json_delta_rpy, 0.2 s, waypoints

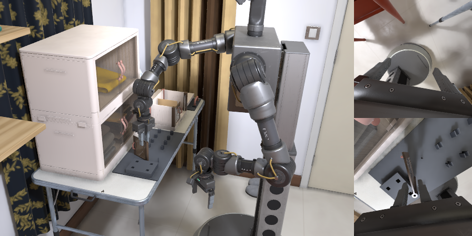R 528 -16 113, 0 0 -100, -53 -85 0, 26. L 209 211 -10, 0 -1 -100, 65 -76 1, 110. Base. Camera 122 1481 1006, 14 -89 -44, -99 -17 2

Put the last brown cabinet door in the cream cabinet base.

{"right": {"position": {"x": -0.4, "y": 0.3, "z": -15.7}, "rotation": {"roll": -0.4, "pitch": -0.2, "yaw": -0.6}}, "left": {"position": {"x": -0.6, "y": 0.4, "z": -0.2}, "rotation": {"roll": 0.0, "pitch": -0.1, "yaw": -0.7}}}
